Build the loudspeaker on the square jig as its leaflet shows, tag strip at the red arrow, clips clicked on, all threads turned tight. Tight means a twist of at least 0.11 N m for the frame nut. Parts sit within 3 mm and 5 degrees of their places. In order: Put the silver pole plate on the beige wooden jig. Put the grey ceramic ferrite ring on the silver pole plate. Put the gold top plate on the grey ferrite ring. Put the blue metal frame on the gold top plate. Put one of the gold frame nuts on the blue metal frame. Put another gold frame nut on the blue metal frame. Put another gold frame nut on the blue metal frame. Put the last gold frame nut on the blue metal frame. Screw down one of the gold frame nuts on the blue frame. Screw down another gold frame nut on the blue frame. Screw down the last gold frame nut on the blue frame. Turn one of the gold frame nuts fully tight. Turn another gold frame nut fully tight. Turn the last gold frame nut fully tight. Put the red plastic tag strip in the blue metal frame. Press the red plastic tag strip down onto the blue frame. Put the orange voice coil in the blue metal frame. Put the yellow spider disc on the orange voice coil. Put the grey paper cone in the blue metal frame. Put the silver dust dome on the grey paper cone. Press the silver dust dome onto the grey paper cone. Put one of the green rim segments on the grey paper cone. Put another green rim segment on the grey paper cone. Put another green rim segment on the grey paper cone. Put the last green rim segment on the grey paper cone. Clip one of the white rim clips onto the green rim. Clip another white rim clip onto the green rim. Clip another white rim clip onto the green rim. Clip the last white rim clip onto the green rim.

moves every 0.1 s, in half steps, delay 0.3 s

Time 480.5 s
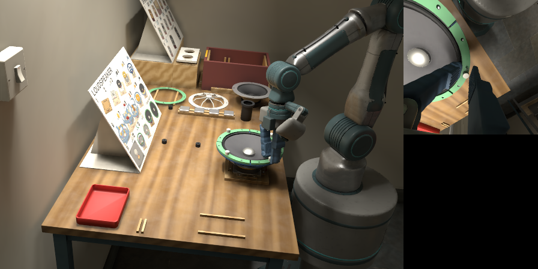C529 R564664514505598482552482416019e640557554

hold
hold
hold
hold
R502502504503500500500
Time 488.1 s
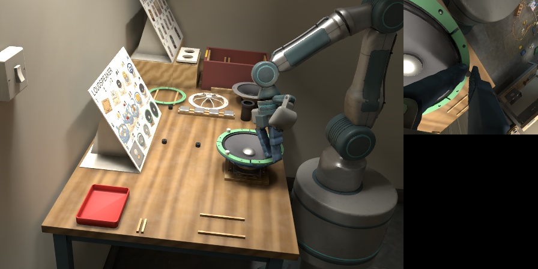C529 R567664516522592467551460424010e632557551

hold
R503498500
R503496500
R502490501
R499482504
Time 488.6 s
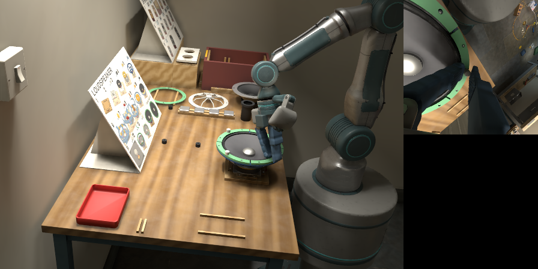C529 R567664516522592467551460424014e633557551

R495472509
R494466511
R498476506
hold
hold
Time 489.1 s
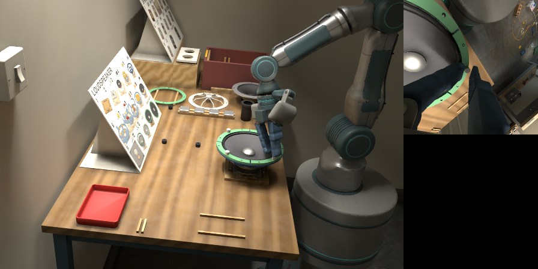C529 R566660517522592467551460424015e634557552

hold
hold
R485482516508500506540
R465466531519500512540
R456456540523500516540
R452454542525500517529
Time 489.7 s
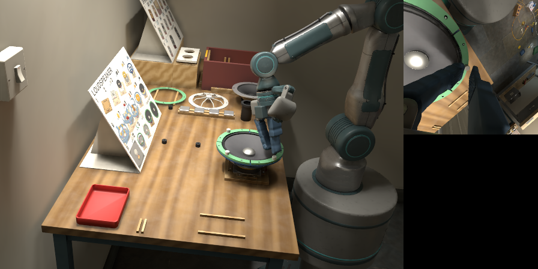C529 R565658518522592467551461424015e635557552

R451450543525500517500
R451450543525500517500
R454454540523500516500
R461460533520500513500
R478476521513500510500
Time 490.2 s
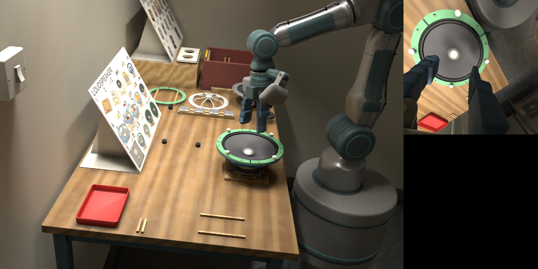C529 R552646529508599488555486418063e637557552

hold
R502498501
hold
hold
hold
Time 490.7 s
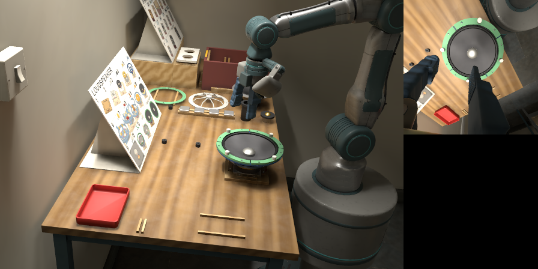C529 R545639535499600500555500417063e637557552

hold
hold
hold
hold
hold
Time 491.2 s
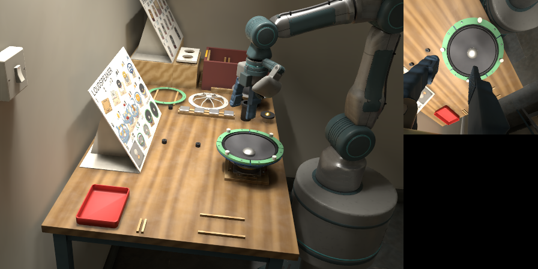C529 R545639535499600500556500417063e637557552

hold
hold
hold
hold
hold
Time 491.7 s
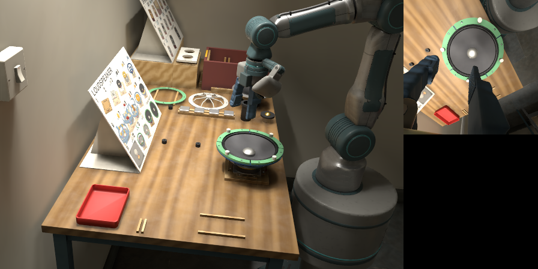C529 R545639535499600500556500417063e637557552

done
